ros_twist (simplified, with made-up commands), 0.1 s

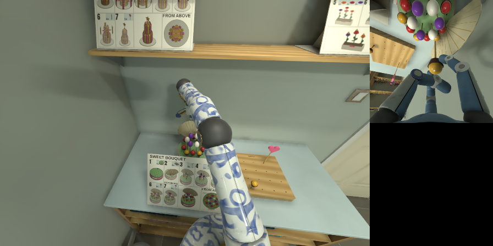R 656 163 1127, 21 -29 -93, 98 7 20, 36, tips 0 28 103, 24 13 151, -20 10 149. Base. Camera 24 162 1628, 76 10 -64, 12 -99 0

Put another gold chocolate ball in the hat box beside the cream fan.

twist: {linear: {x: 0.069, y: 0.115, z: -0.093}, angular: {x: 0.01, y: 0.00, z: 0.13}}
gripper: {position: 0.021}
thumb: {thumb_x: 0.000, thumb_y: 0.000, thumb_z: 0.000}
index: {index_x: 0.000, index_y: 0.000, index_z: 0.000}
middle: {middle_x: 0.000, middle_y: 0.000, middle_z: 0.000}
cmd_vel: {linear: {x: 0.000, y: 0.000}, angular: {z: 0.00}}
